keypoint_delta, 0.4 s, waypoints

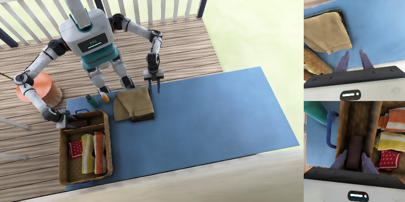R -615 1225 315, 17 98 4, 18 1 -98, 61. L -9 1079 507, 5 90 -42, 99 0 11, 42. Base. Camera 1296, -3 93 37, 100 3 0

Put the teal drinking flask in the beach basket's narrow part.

R507422503493501499493500499 L500500500 B500500500
